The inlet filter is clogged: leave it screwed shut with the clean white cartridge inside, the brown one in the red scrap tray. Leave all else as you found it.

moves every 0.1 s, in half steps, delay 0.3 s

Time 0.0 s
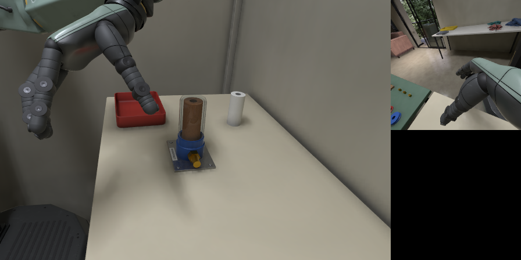C529 R467537324531572438407508463115t519487648i527625649m505626650r484626645e395514392

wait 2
R500502500e498492500
Re496482500
Re496474502
Re494470502
Re494466502
Re494464502
Re496464500
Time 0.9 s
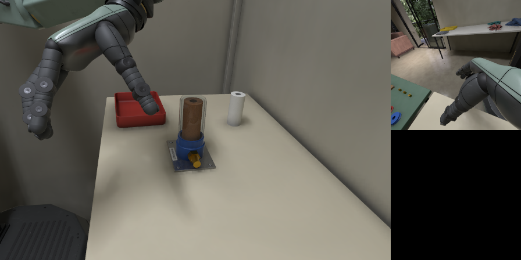C529 R467537324531572438407508463115t519487648i527625649m505626650r484626645e394511392

Re496466500
R500498500e498470500
Re498476500
R500498500
Re498492500
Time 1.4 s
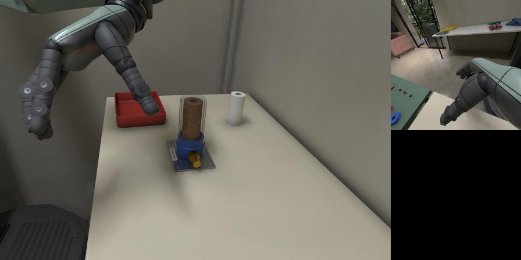C529 R467537324531572438407508463115t519487648i527625649m505626650r484626645e393501392

hold
hold
hold
hold
hold
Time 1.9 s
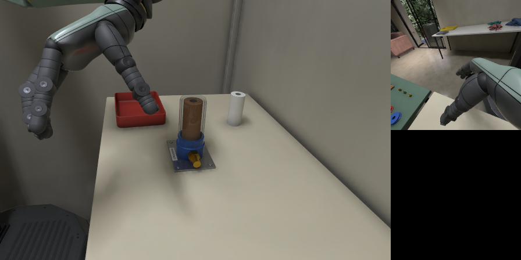C529 R467537324531572438407508463115t519487648i527625649m505626650r484626645e393497392

Ri501500500m501500500r500488501
Ri502500500m502500500r500451492
Ri503500500m502500500r502430465
Rm502500500r503439438
Rr504471444
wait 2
